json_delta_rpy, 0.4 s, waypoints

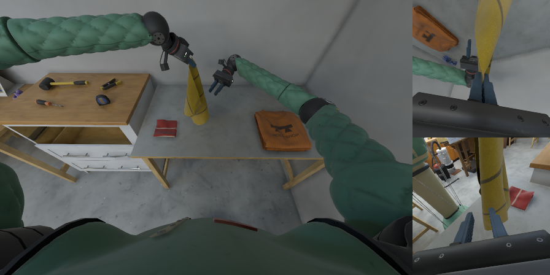R 829 -40 1073, -66 59 -47, 67 74 0, 31. L 784 63 1249, 45 -49 -74, 74 67 0, 2. Base. Head 0 53. Camera 142 1 1552, 60 0 -80, 0 -100 0

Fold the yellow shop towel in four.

{"right": {"position": {"x": -17.3, "y": -17.1, "z": 11.6}, "rotation": {"roll": 1.9, "pitch": 1.5, "yaw": -11.2}}, "left": {"position": {"x": -0.4, "y": -0.7, "z": 0.3}, "rotation": {"roll": 0.0, "pitch": 0.0, "yaw": -0.1}, "grip": 0.00}, "head": {"pan": -0.1, "tilt": 0.0}}
